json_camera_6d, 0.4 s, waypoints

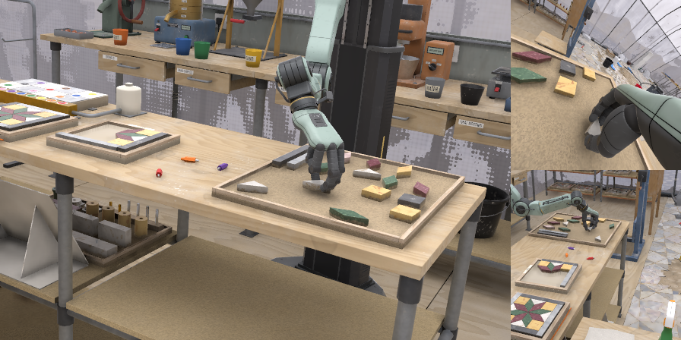R 155 24 1575, -6 95 29, 49 28 -82, 29, tips 20 32 149, 31 77 149, 8 82 150, -13 50 70. Base. Camera 535, 8 -95 -31
{"arm": {"position": [0.155, 0.024, 1.575], "rotation": [0.869, -0.091, 0.486, 0.490, 0.283, -0.824], "gripper": 0.029, "thumb": [0.020, 0.032, 0.149], "index": [0.031, 0.077, 0.149], "middle": [0.008, 0.082, 0.150], "ring": [-0.013, 0.050, 0.070]}, "base": [0.000, 0.000, 0.000]}

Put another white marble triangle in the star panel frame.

{"arm": {"position": [0.117, -0.025, 1.590], "rotation": [0.960, -0.015, 0.279, 0.271, 0.290, -0.918], "gripper": 0.013, "thumb": [0.021, 0.051, 0.144], "index": [0.030, 0.071, 0.147], "middle": [0.008, 0.070, 0.146], "ring": [-0.014, 0.051, 0.068]}, "base": [0.000, 0.000, -0.001]}
